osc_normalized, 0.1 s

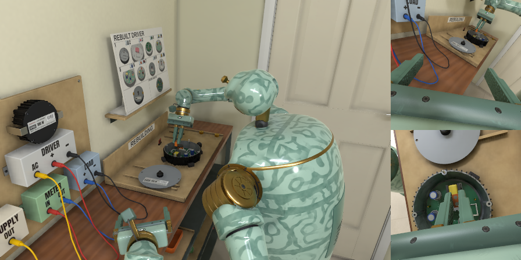R 569 -211 100, -10 50 -86, 98 21 0, 11. L 329 301 147, 63 -75 -19, -75 -66 10, 110. Base. Camera -96 767 677, 46 -79 -40, -86 -51 3

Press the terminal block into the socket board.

[0.051, -0.031, -0.029, 0.000, -0.004, -0.005, 0.99, 0.000, 0.000, 0.000, 0.000, 0.000, 0.000, -1.00, 0.000, 0.000, 0.000]
